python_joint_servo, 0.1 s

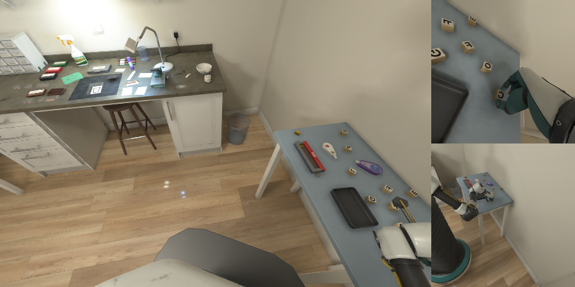R joints -11 42 100 4 -82 85, 344 -538 865, 0 0 -100, 27 -96 0, 11, tips 15 27 124, 15 63 125, 7 43 72, -10 40 64, -21 39 57. Torso joints 421. Base. Head 18 50. Camera 66 18 1519, 61 20 -77, 31 -95 -1
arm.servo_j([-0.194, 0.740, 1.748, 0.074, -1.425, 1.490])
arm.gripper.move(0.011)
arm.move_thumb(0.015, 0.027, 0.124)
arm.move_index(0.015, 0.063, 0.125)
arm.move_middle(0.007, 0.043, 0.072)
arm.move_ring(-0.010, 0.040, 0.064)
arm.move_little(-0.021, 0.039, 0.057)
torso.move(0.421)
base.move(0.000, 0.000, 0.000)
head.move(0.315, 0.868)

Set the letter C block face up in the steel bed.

arm.servo_j([-0.197, 0.754, 1.763, 0.086, -1.439, 1.495])
arm.gripper.move(0.000)
arm.move_thumb(0.016, 0.042, 0.120)
arm.move_index(0.017, 0.050, 0.121)
arm.move_middle(0.007, 0.043, 0.069)
arm.move_ring(-0.010, 0.040, 0.061)
arm.move_little(-0.020, 0.040, 0.055)
